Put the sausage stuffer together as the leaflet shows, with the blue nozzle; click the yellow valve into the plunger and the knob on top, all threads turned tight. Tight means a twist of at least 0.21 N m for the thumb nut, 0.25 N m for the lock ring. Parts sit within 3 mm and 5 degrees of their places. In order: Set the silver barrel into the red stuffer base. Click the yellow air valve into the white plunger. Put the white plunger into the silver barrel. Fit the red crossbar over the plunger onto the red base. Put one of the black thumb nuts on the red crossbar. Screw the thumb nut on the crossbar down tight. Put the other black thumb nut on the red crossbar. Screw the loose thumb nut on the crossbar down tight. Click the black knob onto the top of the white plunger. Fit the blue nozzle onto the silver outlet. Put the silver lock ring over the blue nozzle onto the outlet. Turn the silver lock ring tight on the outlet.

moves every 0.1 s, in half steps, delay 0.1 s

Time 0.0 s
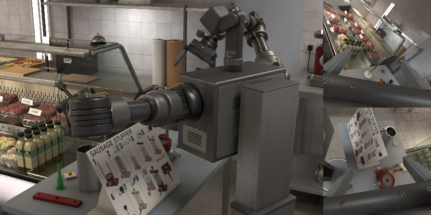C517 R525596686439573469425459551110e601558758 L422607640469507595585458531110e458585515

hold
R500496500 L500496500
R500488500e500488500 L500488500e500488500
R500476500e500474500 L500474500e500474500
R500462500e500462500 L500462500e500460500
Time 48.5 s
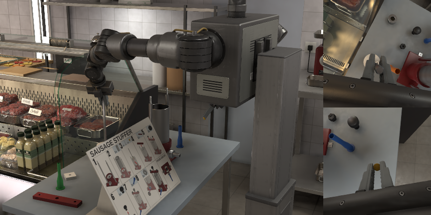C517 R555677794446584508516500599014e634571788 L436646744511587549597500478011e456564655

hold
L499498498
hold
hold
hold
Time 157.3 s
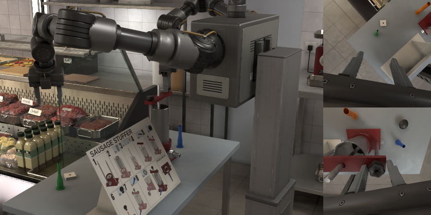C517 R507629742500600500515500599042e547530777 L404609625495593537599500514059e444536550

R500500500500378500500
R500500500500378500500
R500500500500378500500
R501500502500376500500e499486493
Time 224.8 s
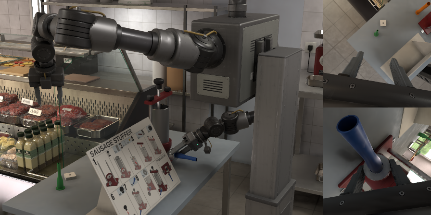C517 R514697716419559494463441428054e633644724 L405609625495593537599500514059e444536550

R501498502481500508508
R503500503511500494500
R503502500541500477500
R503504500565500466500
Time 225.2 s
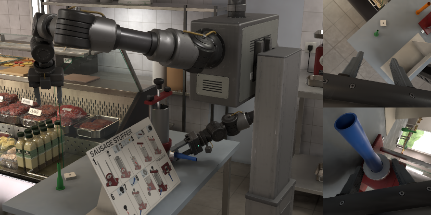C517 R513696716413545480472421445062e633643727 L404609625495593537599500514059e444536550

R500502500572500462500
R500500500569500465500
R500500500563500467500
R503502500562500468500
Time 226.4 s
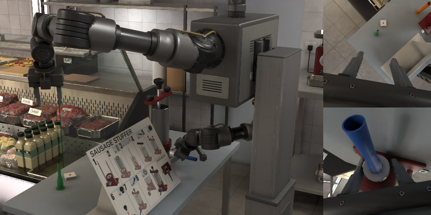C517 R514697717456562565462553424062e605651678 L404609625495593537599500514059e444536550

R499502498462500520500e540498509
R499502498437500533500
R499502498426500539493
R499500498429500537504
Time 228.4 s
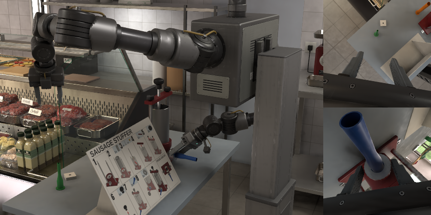C517 R514697716423564501460453422062e631647713 L404609626495593537599500514059e444536550

R503502500562502468500
R503504500560500467500
R503502503565500466500
R503502503574502461500
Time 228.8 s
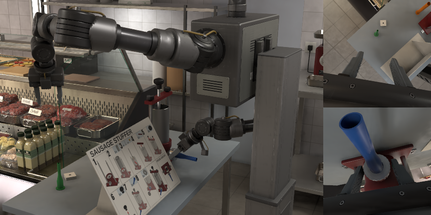C517 R514697716440572533455503411062e621650691 L404609625495593537599500514059e444536550

R504500502574502461500e411498422
R504496502559502468500e430500464
R503496503533502484486
R501498504503502500500e498498494
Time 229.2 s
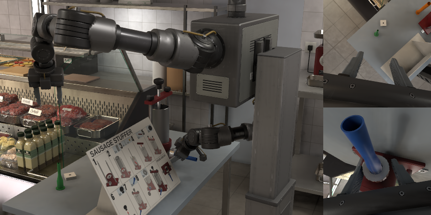C517 R514697716456563564462552423062e605650677 L404609625495593537599500514059e444536550

R500502503470500517500e534498504
R499504498441500532500
R499502498428500538500
R499500498429500537493
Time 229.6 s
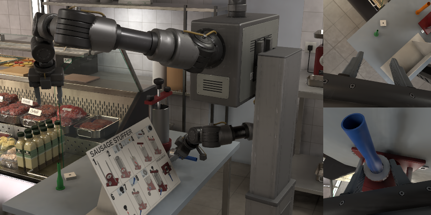C517 R514697717453566559459543420054e610650679 L404609625495593537599500514059e444536550

R497500500436500532504
R497498500440500531500
R497498500440500531500
R498498501440500533500
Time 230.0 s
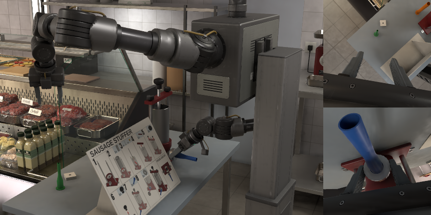C517 R514697716434572523454486412054e625649699 L405608625495593537599500514059e444536550

R498498501435500534500
R500498500428500538500
R500496500426500536500
R501496502441498529500
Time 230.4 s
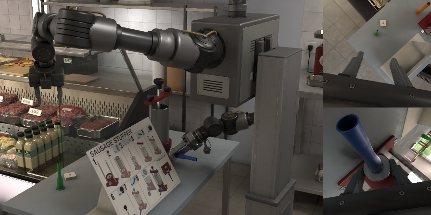C517 R513697716419558493463440429054e633645718 L405609625495593537599500514059e444536550

R503498503461498519500
R503498503
R503498503494500502500
hold
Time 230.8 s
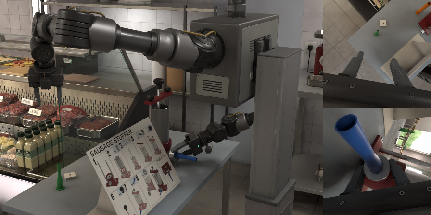C517 R513697715412541477474417450054e632644723 L404609625495593537599500514059e444536550

hold
R503498503511500494510
R503500503527500486508
R501502502551500474500e503504482
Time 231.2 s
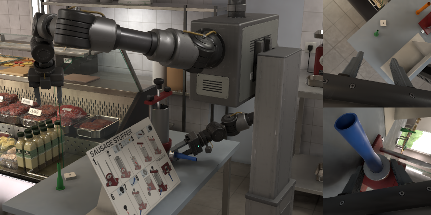C517 R513696716413544480472420446064e633644723 L404609625495593537599500514059e444536550

R500504500569500465500
R501502502572502462500
R501500502569502465500
R501500502563500467500
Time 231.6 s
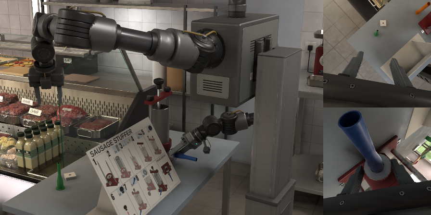C517 R513697716425566505458459419062e632646715 L404609626495593537599500514059e444536550

R501502502562500468500
R504504502559502468500
R504504502562502468500
R503502503571502463500
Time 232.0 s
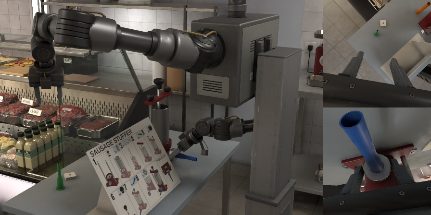C517 R513697717438572530455498411062e622650694 L404609625495593537599500514059e444536550

R503502503577502458500
R503498500568502463500e418498446
R501496502547502475486e443502487
R501496504517500492500e482502499
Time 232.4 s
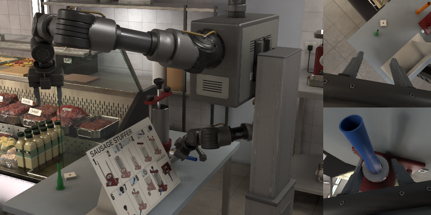C517 R514697716456563564462552424062e606650677 L404609625495593537599500514059e444536550

R501500504485500507500e515498496
R501504502455500524500
R499504498432500537500
R499502498428500538500
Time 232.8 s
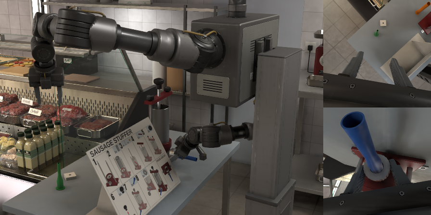C517 R514697717451567555458537417054e607650678 L405609625495593537599500514059e444536550

R499502498432500534493
R499500498438500532504
R499500498440500531500
R500500500440500531500
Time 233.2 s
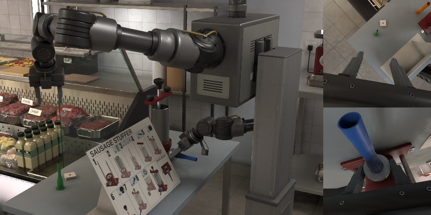C517 R513697716434572523455486412054e624650697 L405608625495593537599500514059e444536550

R500498500437500530500
R500498500431500535500
R500498500423500539500
R502498499431500533500
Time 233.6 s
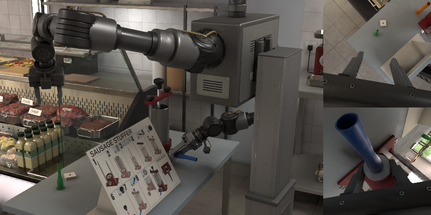C517 R513697716419558493463441429054e632646717 L405609625495593537599500514059e444536550

R503498500450498525510
R503498503482500507508
R503500503511500494500
R502500499544500478500
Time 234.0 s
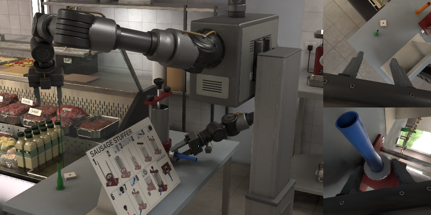C517 R513697716412544480472420447062e633644724 L404609625495593537599500514059e444536550

R500502500568500466500
R500502500574500461500
R501502502568500463500
R501502502565500466500
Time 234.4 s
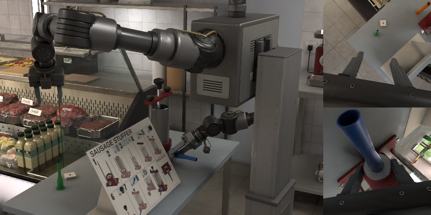C517 R513697716422563499461450423062e632646716 L404609625495593537599500514059e444536550

R501502502563500467500
R503502500562502468500
R504502499562502468500
R504502502566502464500
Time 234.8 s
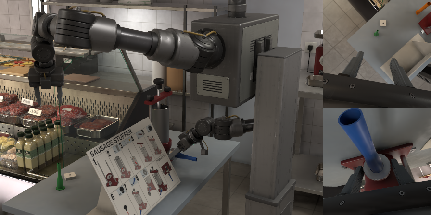C517 R513697717439572532455501411062e623650695 L404609625495593537599500514059e444536550

R504504505577502458500
R503500503569502462500e414498438
R503496500553502473486e437502479
R503496503522500490500
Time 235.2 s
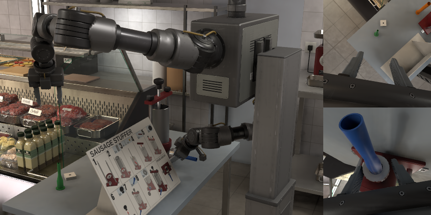C517 R514697717456563563461550423062e607650678 L404609625495593537599500514059e444536550

R503500503493500503500e508498494
R501502502460502520500e543496509
R499502498435502534500
R499500498428500538500
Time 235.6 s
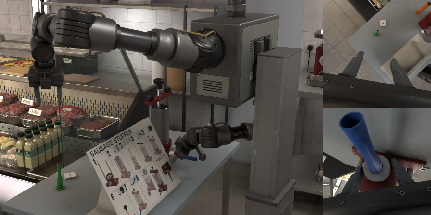C517 R514697717453567557458539418055e606650678 L404609625495593537599500514059e444536550

R499498498432498537500
R497498500440498533500
R497496500441500532494
R500496500440500531500
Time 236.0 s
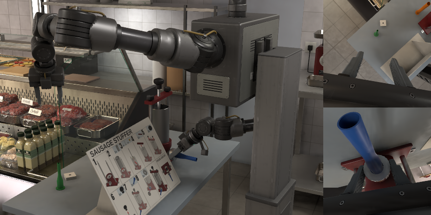C517 R513697716437573528454494411053e623650696 L405609625495593537599500514059e444536550

R500496500438500532500
R500496500434500536500
R500496500423500539500
R503496500428500535500
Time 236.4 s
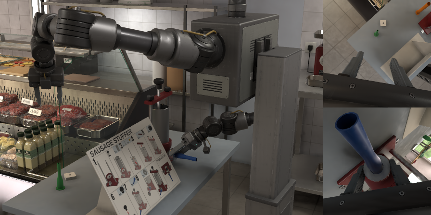C517 R513697716420559494463443427053e632646717 L404609625495593537599500514059e444536550

R504496502448500524510
R503496503478502510509
R504498502507502497500
R502502499536500481500
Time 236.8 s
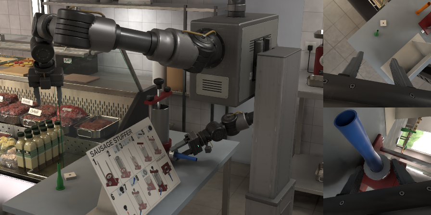C517 R513697716412543479473419448063e633644724 L404609625495593537599500514059e444536550

R500504500563500467500
R498502501575500462500
R501502502571500463500
R501502502565500466500e466524404
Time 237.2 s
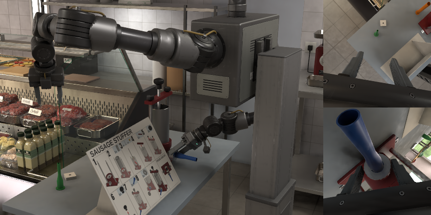C517 R513697716423564501460454421062e632646717 L404609626495593537599500514059e444536550

R501502502563500467500
R503502500562500468500
R503502500562502468500
R501502502566502464500
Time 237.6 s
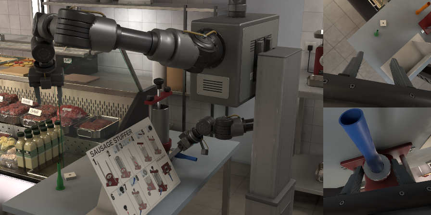C517 R513697717436572526455493411062e624650698 L404609625495593537599500514059e444536550

R503502503577502458500
R504500502574502461500e412498427
R504498502557502469500e432500467
R503496503529502485486
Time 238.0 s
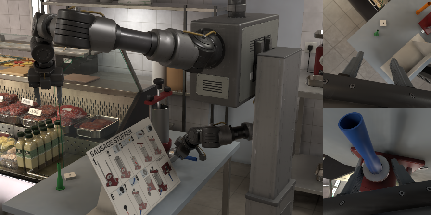C517 R514697717455564562461549422062e607651679 L404609625495593537599500514059e444536550

R503498503498500501500e501498494
R501502502468500518500e539498507
R500502500440500533500
R497502500428500538500
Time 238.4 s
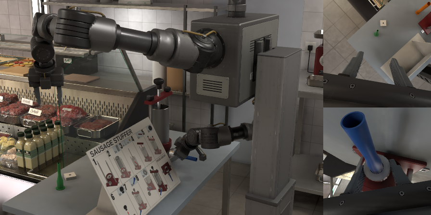C517 R514697717453566559459542419053e606650678 L404609625495593537599500514059e444536550

R497500500431500535500
R497498500438500532493
R497498500440500531504
R497498500438500532500
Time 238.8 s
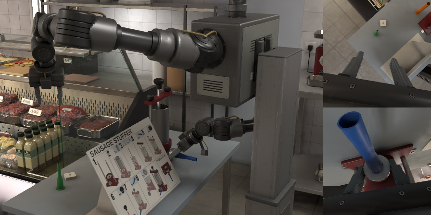C517 R513697716438573529454497411053e622650695 L405609625495593537599500514059e444536550

R500498500438500532500
R500498500435500534500
R500496500426500539500
R503496500426498536500
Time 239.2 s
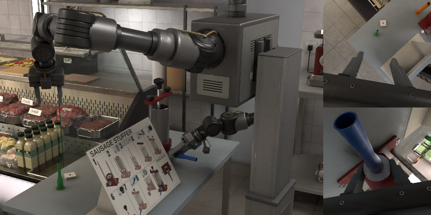C517 R513697716421561496461445426053e631646716 L404609625495593537599500514059e444536550

R503496500443498528500
R504496502465500518500
hold
hold
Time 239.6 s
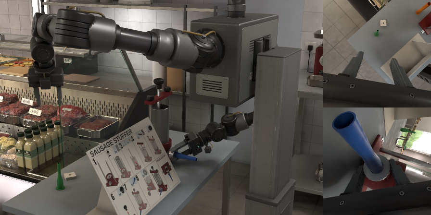C517 R513697716412542478473418449053e632644724 L404609625495593537599500514059e444536550

hold
hold
hold
Re502494519
R503498503e502490532
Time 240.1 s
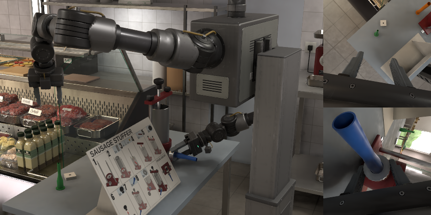C517 R513697716412541477474417450053e632644724 L404609625495593537599500514059e444536550

R503498503500500500510e502488537
R504498505507500497509e504494517
R505500503520500489500e507498499
R503502500544500478500
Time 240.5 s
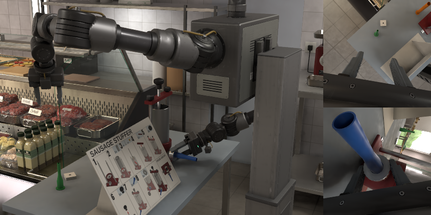C517 R513697716412542478473418449060e632643729 L404609625495593537599500514059e444536550

R500502500566500467500
R500500500575500462500
R501500502571500463500
R500502500565502466500
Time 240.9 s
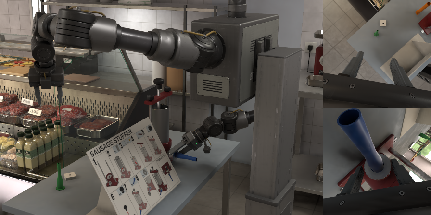C517 R513697716422562499461449423062e632645722 L404609626495593537599500514059e444536550

R501502502562502468500
R503504500559500468500
R503504500560500467500
R503502503568502466500
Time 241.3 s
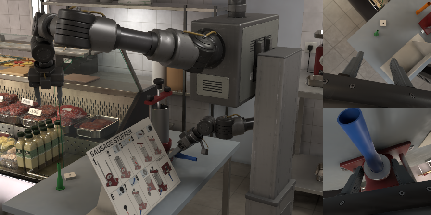C517 R513697717437572527455494411062e623650701 L404609625495593537599500514059e444536550

R503502503577502461500
R503498503572502462500
R503496503556502470486
R503496503526502487500
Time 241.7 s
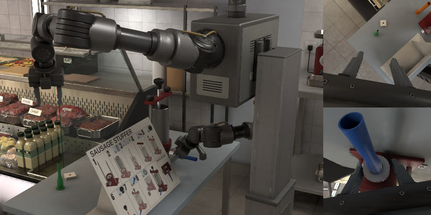C517 R513698717451567556459539418062e607651682 L404609625495593537599500514059e444536550

R501500502497502503500
R501502502464500519500
R499504498437500533500
R499502498428500538500
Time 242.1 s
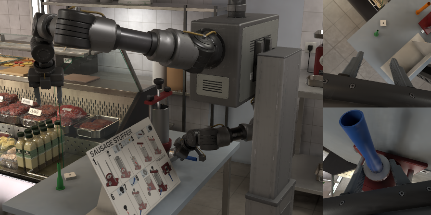C517 R514697717454564561459546421053e606651680 L404609625495593537599500514059e444536550

R499502498431500535493
R499500498436498532504
R499500498440498531500
R500498500440498531500
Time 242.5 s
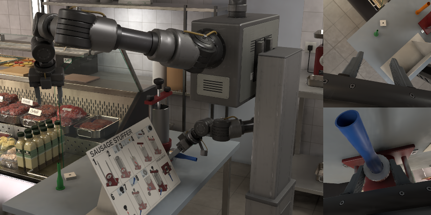C517 R513697717437572529454495412053e622651699 L405609625495593537599500514059e444536550

R500498500438498532500
R502498499434498533500
R502498499425500538500
R503496500428500535500
